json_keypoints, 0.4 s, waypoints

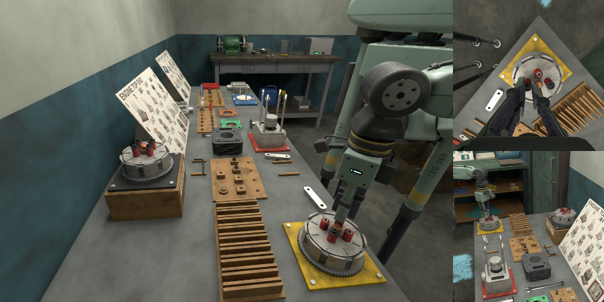R 514 41 105, 0 0 -100, 99 11 0, 12. Base. Camera 903 116 431, -58 -64 -51, -75 67 1
{"arm": {"points": [513.4, 40.4, 225.2, 497.7, 38.9, 105.1, 529.4, 42.6, 105.2]}, "base": [0.0, 0.0, 0.000]}

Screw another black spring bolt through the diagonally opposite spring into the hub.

{"arm": {"points": [513.7, 40.6, 224.6, 504.1, 39.3, 104.5, 523.7, 43.0, 104.6]}, "base": [-0.1, 0.0, 0.000]}
